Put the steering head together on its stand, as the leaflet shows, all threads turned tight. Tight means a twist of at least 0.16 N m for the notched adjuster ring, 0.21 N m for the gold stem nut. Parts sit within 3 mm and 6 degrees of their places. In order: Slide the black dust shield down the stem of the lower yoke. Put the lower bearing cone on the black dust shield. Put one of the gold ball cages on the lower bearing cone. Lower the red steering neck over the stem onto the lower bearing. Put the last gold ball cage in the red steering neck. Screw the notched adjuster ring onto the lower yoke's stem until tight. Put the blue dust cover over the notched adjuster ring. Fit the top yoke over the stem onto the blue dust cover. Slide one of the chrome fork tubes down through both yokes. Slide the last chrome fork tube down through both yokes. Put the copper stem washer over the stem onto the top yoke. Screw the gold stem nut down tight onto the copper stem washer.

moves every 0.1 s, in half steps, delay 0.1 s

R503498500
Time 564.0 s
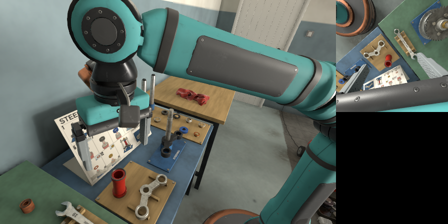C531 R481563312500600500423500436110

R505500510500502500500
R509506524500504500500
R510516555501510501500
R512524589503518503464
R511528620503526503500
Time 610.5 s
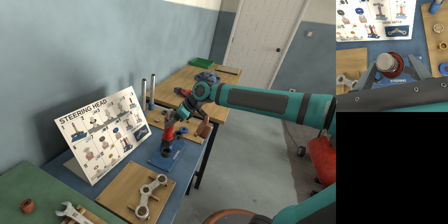C531 R512613414446582518532500595072

R562468488
R588458495500502500493
R597456527500504500500
R592462562500506497500
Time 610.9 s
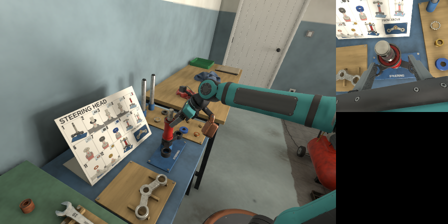C531 R520609413446582518532500595065

R564476602500506497500
R536490625498508496500
R505504636498508496500
R483514640500510494500
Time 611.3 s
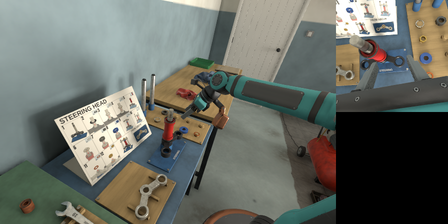C531 R531604425447582519534500594065

R463524635500512494500
R451532630500514494500
R438542621497516495500
R430550615497516495500
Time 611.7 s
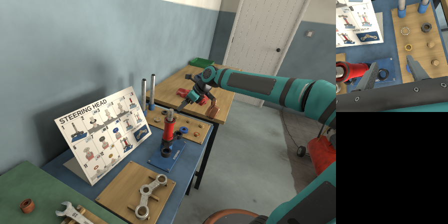C531 R526609449451585522541500591065

R426560605498514496500
R424570595498512496500
R424582582500510497500
R426594571500508497500
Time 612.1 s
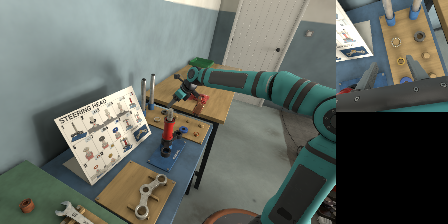C531 R515617464455586523547500588065

R433604558500508497500
R443606546
R458592529
R474570517500502500500
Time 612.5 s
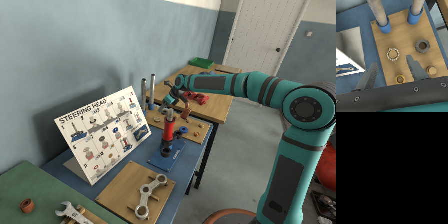C531 R503635475458587525551500586065

R488542508
hold
hold
hold
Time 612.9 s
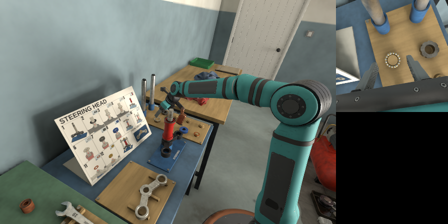C531 R501642477458587525551500586065

hold
R496508499
R493520499
R489538501
R489548504
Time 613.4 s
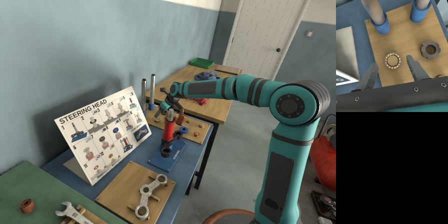C531 R500643477458587525551500586065

R489546504
R492540503
R493528502
R496516502
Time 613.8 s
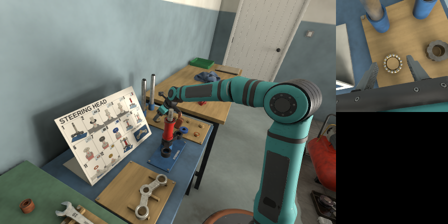C531 R498651478458587525551500586065

R497508500
hold
hold
R501498499500500500460
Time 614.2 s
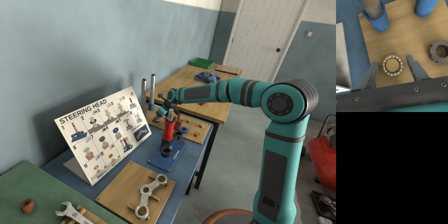C531 R498653478458587525551500586065

R501498499500500500460
R501496499500500500460
R501496499500500500460
R501496499500500500490
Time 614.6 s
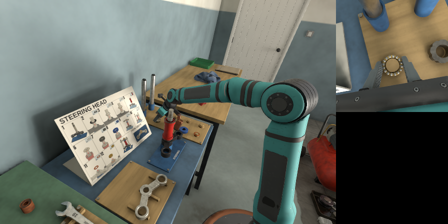C531 R498653478458587525551500586044

R501498499500500500490
R501498499500500500490
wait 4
R501480499
R500458497
R496424486
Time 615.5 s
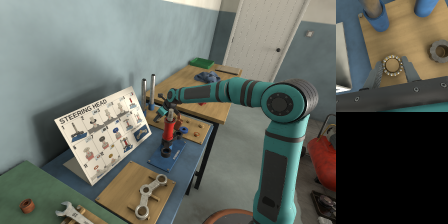C531 R498652478458587525551500586044

R493394472
R490376451501498499500
R486370434500496500500
R488374417500492500500
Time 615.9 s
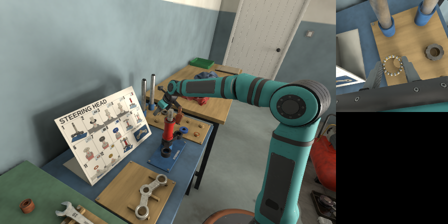C531 R496635472458587525551500586044

R492380407500490500500
R495386397500488500500
R501390391500486500500
R509396385500484500500
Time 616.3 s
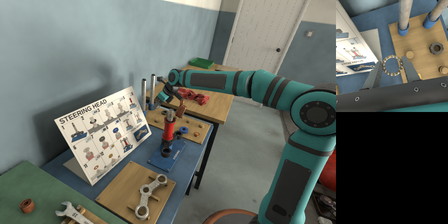C531 R495619459457587523547500588044

R517400384500484500500
R525404381500484500500
R533408382499486501500
R542412380499488501500
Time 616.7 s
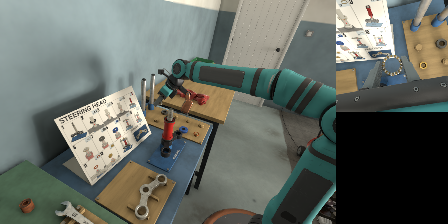C531 R498601439455587519538499592044

R551418379499488501500
R561432383500490500500
R566448393
R556476416
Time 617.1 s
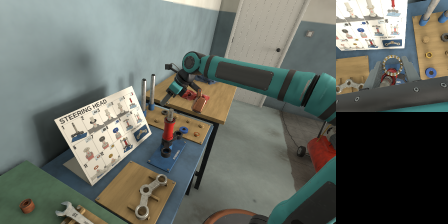C531 R507590421454587517533500594044

R542500444500498500500
R524510470
R512510487
hold
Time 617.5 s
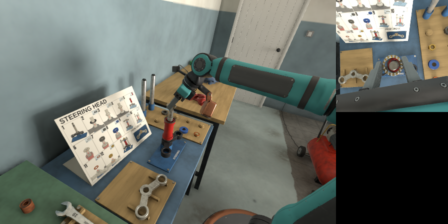C531 R512590414454587516533500595044

hold
hold
R503510500500498500500
R503524500
R503550500
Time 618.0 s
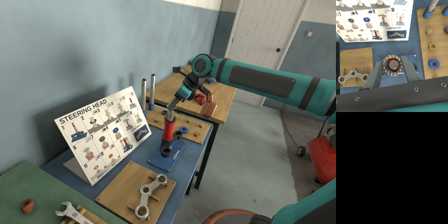C531 R512591414454587516532500595044

R501568499
R501570499
R501558499
R501542499
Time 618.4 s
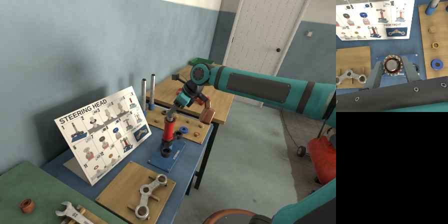C531 R512600414454587516532500595044

R501526499
R501516499
hold
hold
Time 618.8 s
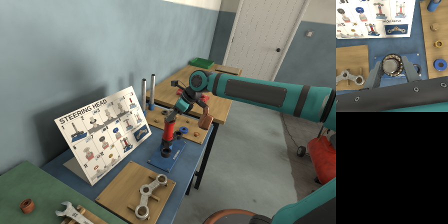C531 R512606414454587516532500595044

hold
hold
R501498499500500500517
hold
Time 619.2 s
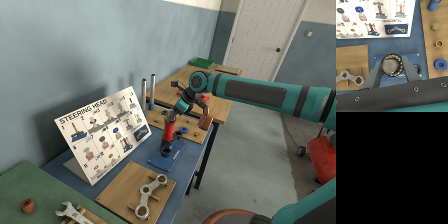C531 R512607414454587516532500595056

hold
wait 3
R517490493
R534482492
R555478501504492498500
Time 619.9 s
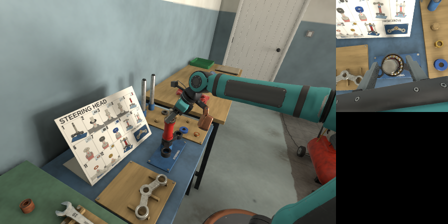C531 R513606414454587516532500595061

R569484521510482495500
R570500560519458488500
R562514593531434480505
R545526609538412475500
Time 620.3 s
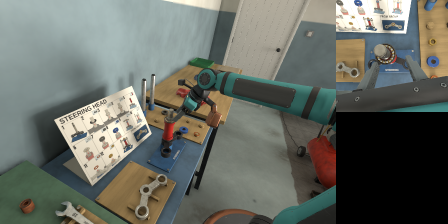C531 R522604416454588515523495597061

R531530610545400473500
R520530598545394473500
R511528587545392473500
R506526578544390472500
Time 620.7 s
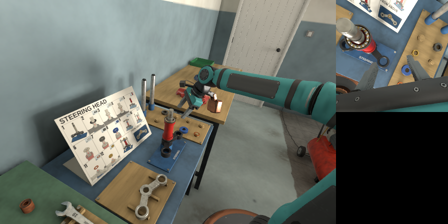C531 R528608433459590513472474593066

R503524569542390473500
R501522562539390474500
R499520558538388475500
R498518557537388477500
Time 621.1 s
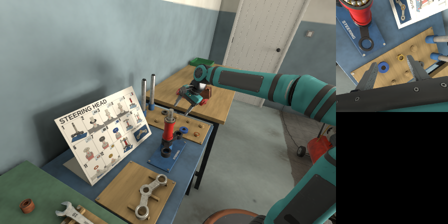C531 R528613445465593511422465552066

R495518554534386477500
R496518553533386478500
R495518551530386478500
R494518549527386479500
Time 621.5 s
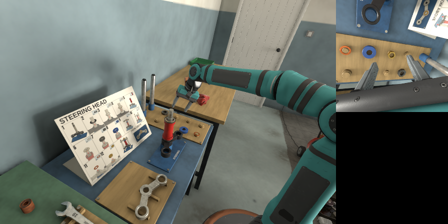C531 R527616454471595509404472490066

R493518547527384479500
R492518549526384480500
R492518549523384480500
R492518549520384480500
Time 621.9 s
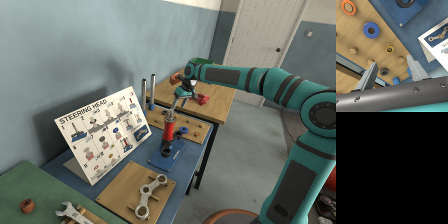C531 R526619463478597507433491426066

R489518549519382482500
R487520550517382483500
R486520552515382484500
R485522553513382482500
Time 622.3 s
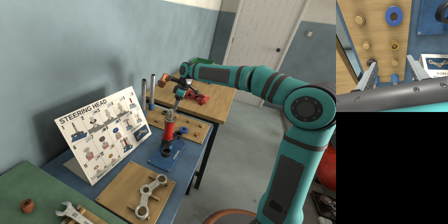C531 R524622470484598506483503402066

R484524558512380484500
R481526561509380484500
R477530565508380485500
R473536572505380486500
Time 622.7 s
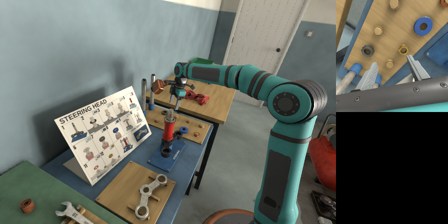C531 R522626479490599504546508412066

R467544580503382487500
R459556589502386489500
R456566592502394489500
R462564573501416490500
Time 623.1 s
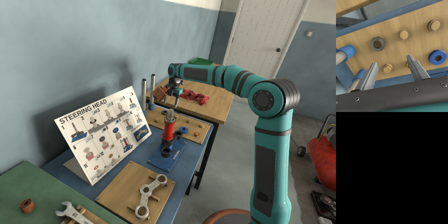C531 R517633491495600501590505458066

R472556550501440493500
R486534525500466497500
hold
R499506501
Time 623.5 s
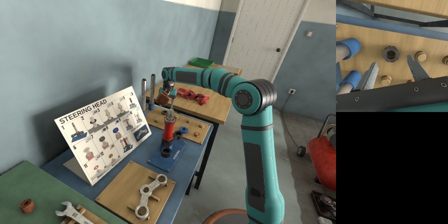C531 R511642501500600500600500496066

hold
hold
hold
R500508497500504500500
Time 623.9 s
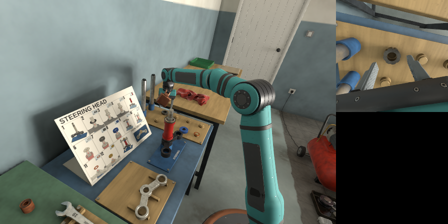C531 R511644501499600500600501498066

R498520496501508499500
R498538496501512499500
R498548496500516500500
R498548496
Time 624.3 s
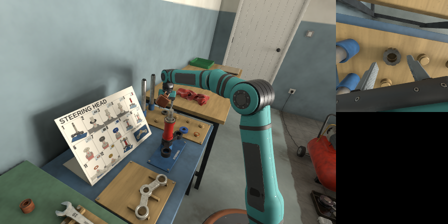C531 R511646501500600500600500495066

R500540497500508500500
R500528497
R500516497
R500508497
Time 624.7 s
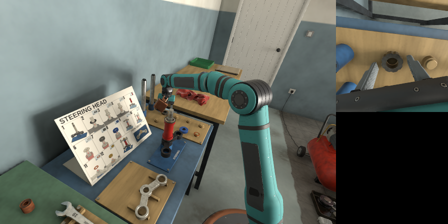C531 R511654501500600500599500489066

hold
R501500499
R501498499500500500460
R501498499500500500460
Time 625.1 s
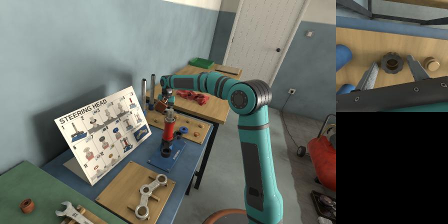C531 R511655501500600500599500489066

R501498499500500500460
R501496499500500500490
R500496497500500500490
R500496497500500500490
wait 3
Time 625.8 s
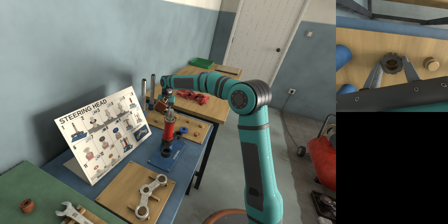C531 R511655501500600500599500489044

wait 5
R500480497
R498464493
R491434476500498500500
R483414456500496500500
R477398432500492500500
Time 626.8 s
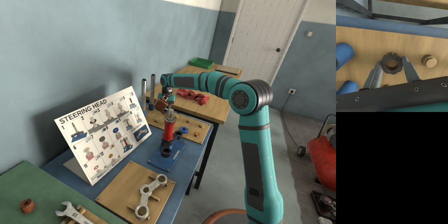C531 R510651500500600500599500489044

R475396414500488500500
R477398402500482500500
R478400395500478500500
R482404391500472500500
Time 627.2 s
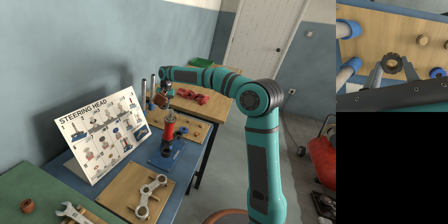C531 R507636488500600500600500495044

R483406389500468500500
R489408386500462500500
R492410386500458500500
R499412384500456500500
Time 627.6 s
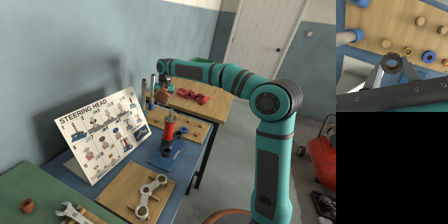C531 R504619469500600501599500515044

R502412384500454500500
R506414382499454499500
R510416380499454499500
R515420380499458499500
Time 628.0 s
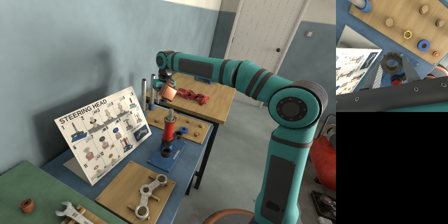C531 R504608453500600501593500536044

R521420380499462501500
R525424378499468501500
R530428379499474501500
R534440380500480500500
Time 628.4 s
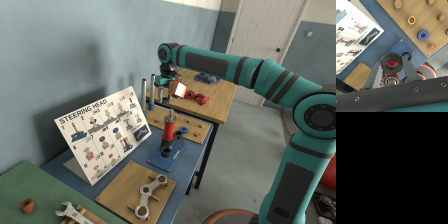C531 R507596434500600501583500555044

R537452389500484500500
R533476412499488499500
R526496440499492499500
R515506468
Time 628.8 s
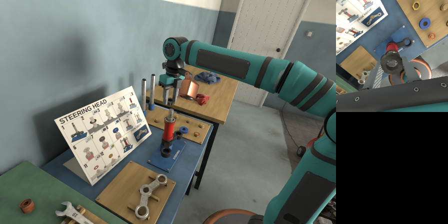C531 R512588417500600501578500563044

hold
hold
hold
hold
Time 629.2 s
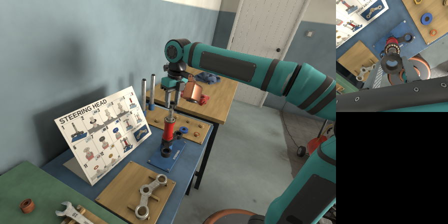C531 R514589413500600500576500565044

hold
R503498500
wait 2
R504508501
R504522501
R504540501
R503552500
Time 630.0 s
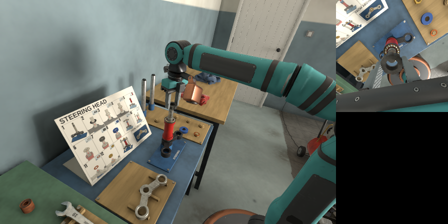C531 R514591413500600500576500565044

R503550500
R501542499
R501532499
R501528499
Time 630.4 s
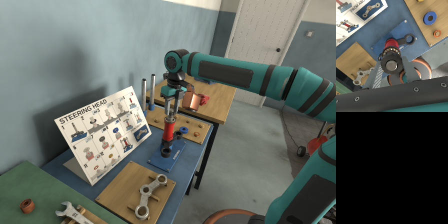C531 R514599413500600500576500565044

R501524499
R501522499
R503520497
R503518500
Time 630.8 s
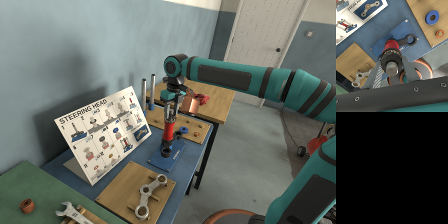C531 R514603413500600500576500565044

R503510500
hold
R503500500501500501500
hold
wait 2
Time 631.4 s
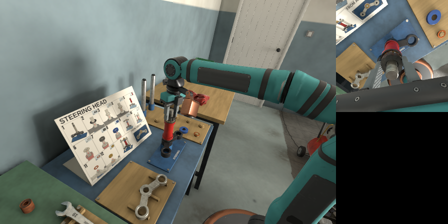C531 R514605413500600500576500565044

R503500500500544500500
R503500500500588500500
R503500500500626500500
R503500500500640500500
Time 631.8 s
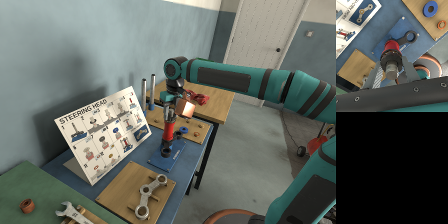C531 R514605413500600500590500543044

R503500500500646500500
R503500500500648500500
R503500500500648500500
R503500500500648500500
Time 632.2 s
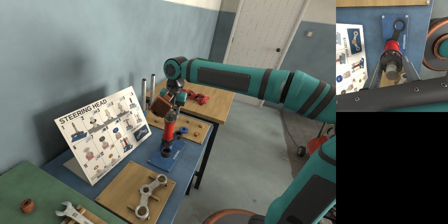C531 R514605413500600500594500467044

R503500500500648500500
R503500500500648500500
R503500500501650501500
R503500500500650500500
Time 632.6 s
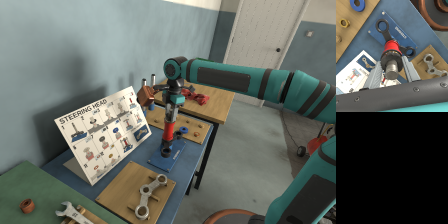C531 R514605413500600500542500409044

R503500500500648500500
R503500500500648500500
R504500498500648500500
R504500498500648500500
